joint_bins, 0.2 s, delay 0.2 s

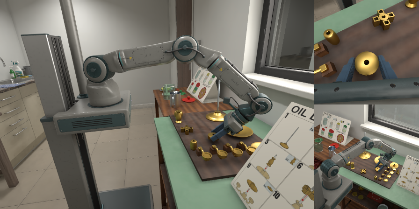R joints 15 76 -12 57 15 92 -1, 537 -164 43, -62 32 -71, 46 89 0, 49. Torso joints 605. Base. Camera 224 -772 422, 10 94 -32, 99 -13 -6

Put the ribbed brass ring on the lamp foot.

126 114 131 130 146 135 157 91 128 128 128 128
